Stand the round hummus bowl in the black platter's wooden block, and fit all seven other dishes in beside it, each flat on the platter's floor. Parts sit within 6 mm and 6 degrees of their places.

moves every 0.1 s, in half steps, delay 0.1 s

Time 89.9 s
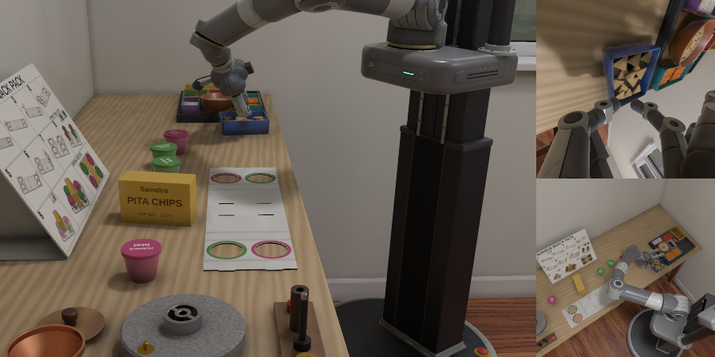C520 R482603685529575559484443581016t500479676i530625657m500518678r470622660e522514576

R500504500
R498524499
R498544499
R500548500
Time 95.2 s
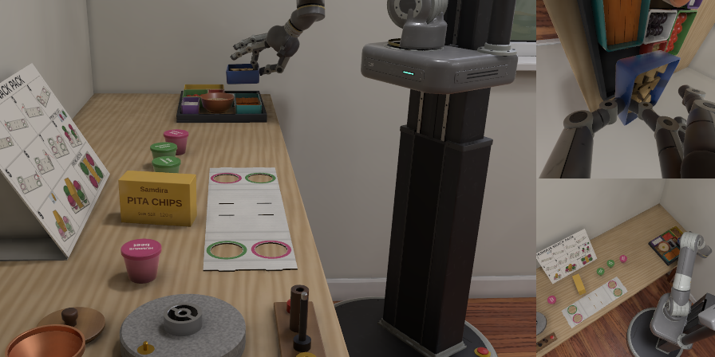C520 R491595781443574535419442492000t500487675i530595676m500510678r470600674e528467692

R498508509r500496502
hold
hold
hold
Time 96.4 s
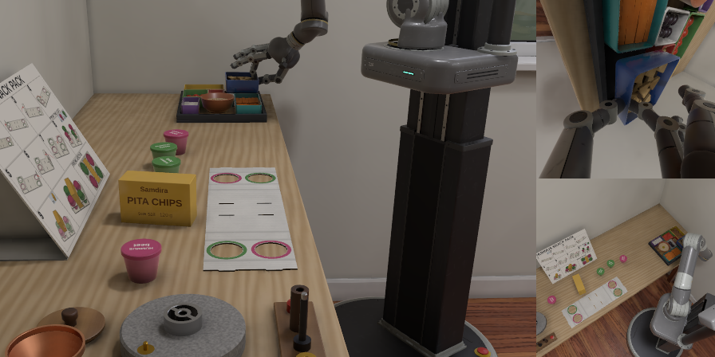C520 R490603783437570533423437487000t500487675i530595676m500510678r470596676e528475701

R497526495
R500524497
R503522500
R504522501
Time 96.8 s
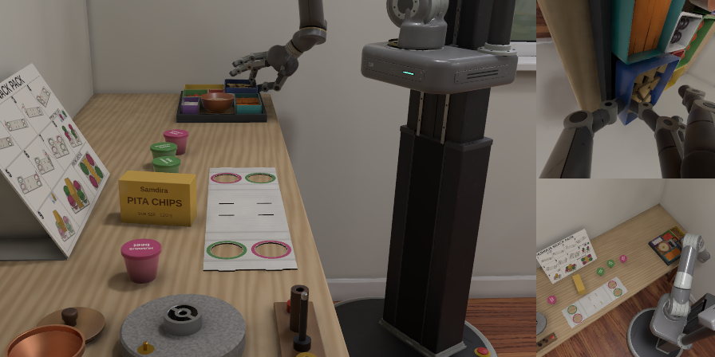C520 R489610782437570533423437488000t500487675i530595676m500510678r470596676e526480703

R503516503
R502508501
Rt500521490m500462476r500499500
hold
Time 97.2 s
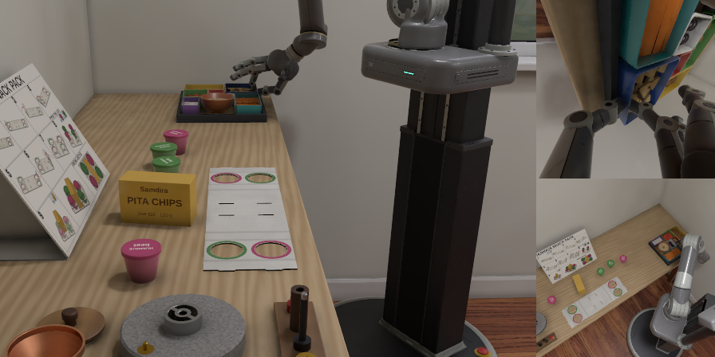C520 R490613783437570533424437488000t500488674i530595676m500510678r470596676e525483705

hold
R500504500500500500500t500512495m500477488
R500502500t500501499m500498499
Rt500498500m500501500
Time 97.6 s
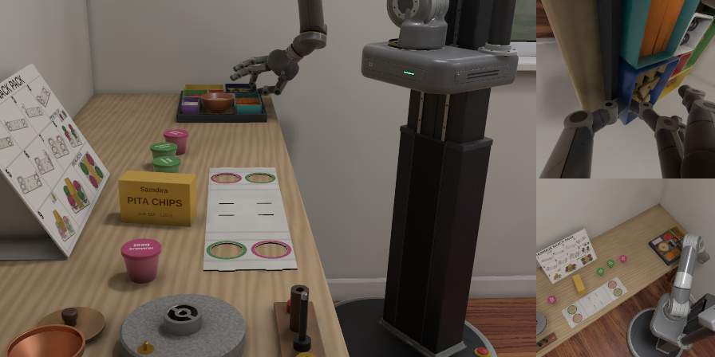C520 R490613783437570533423437487000t500488674i530595676m500511678r470595676e525483704

R500502500499500502500t500497500m500501499
Rt500495500m500502499
Rt500492501i500507497m500505499r500508497
Rt500490502i500518490m500506499r500516491
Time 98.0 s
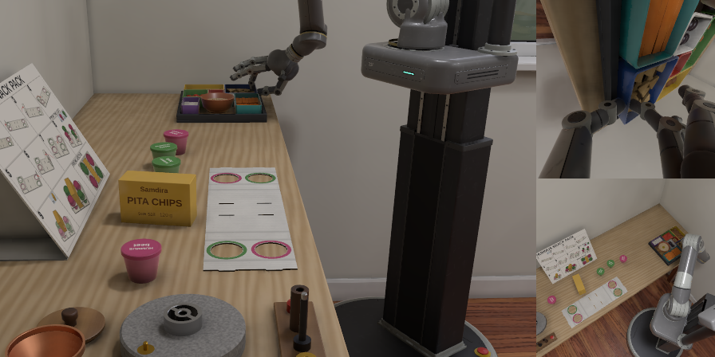C520 R489613783437570533423437488004t500487673i530595676m500515678r470595676e525483705

Rt500488503i500520488m500504500r500517490
R503498500t500484503i500518488m500504500r500516489
R503484500t500473503i500513490m500511500r500514490
R506464500t500471503i500509493r500511491
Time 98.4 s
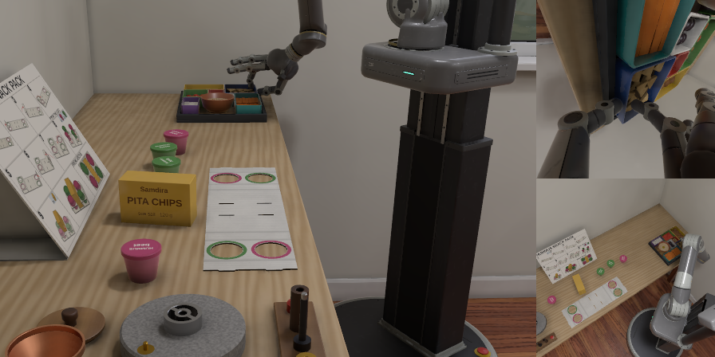C520 R489611783436570532424436488016t500481674i530617663m500520678r470615665e525482705

R504438498t500473502r500507494
R503416497t500490500i500503498m500504500e517442462
R506410490t500506500
R513414482t500512500r500501499
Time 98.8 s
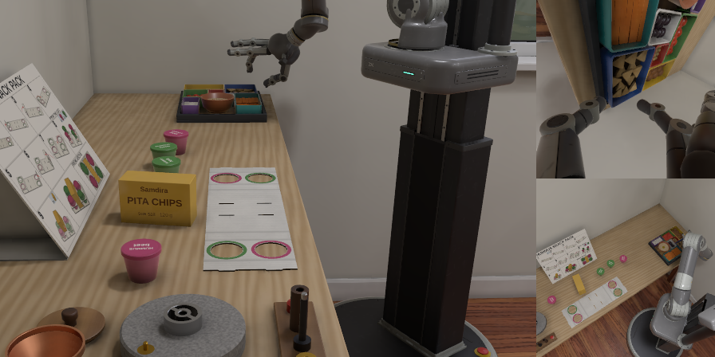C520 R490597782437570533424437488052t500455676i530625657m500530678r470624658e528473699

R518428476
R520446470i500501499
R518462473
R513476479i500502498
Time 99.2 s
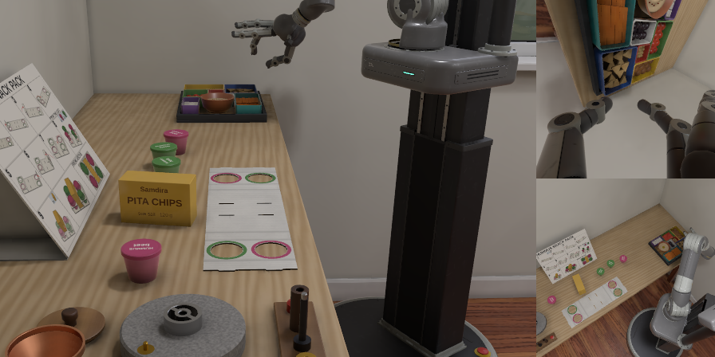C520 R494582776437570533424437488042t500466676i530623658m500531678r470624657e535460690

R509488489
R503496497
hold
hold
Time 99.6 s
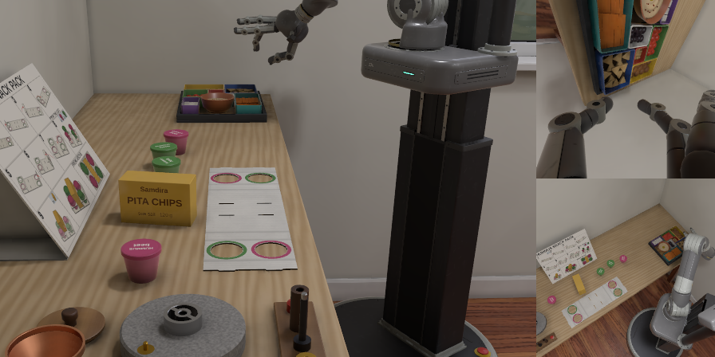C520 R495580774437570533423437488041t500466676i530623659m500531678r470624657e537456688

hold
hold
hold
hold
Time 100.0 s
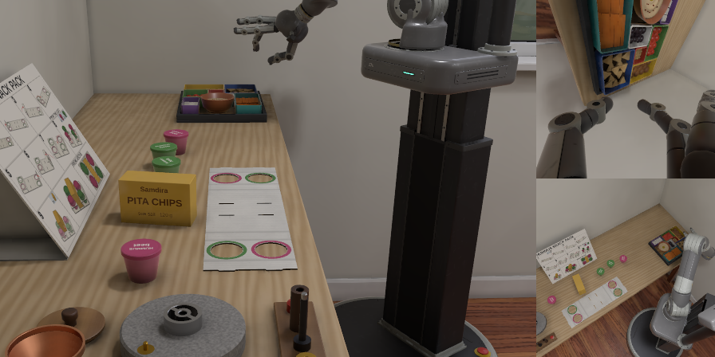C520 R495580774437570533423437488041t500466676i530623659m500531678r470624657e537457688

hold
hold
hold
hold
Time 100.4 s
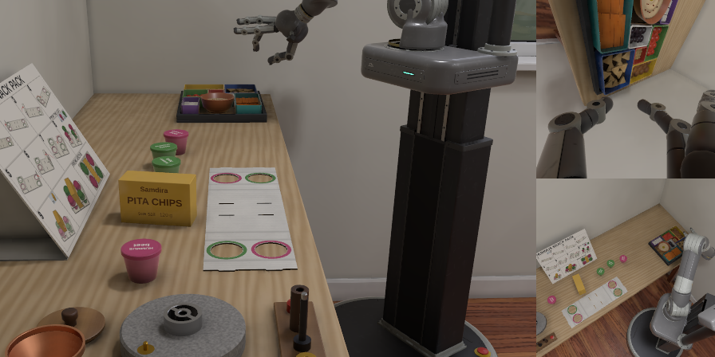C520 R495580774437570533423437488041t500466676i530623659m500531678r470624657e537457688

done
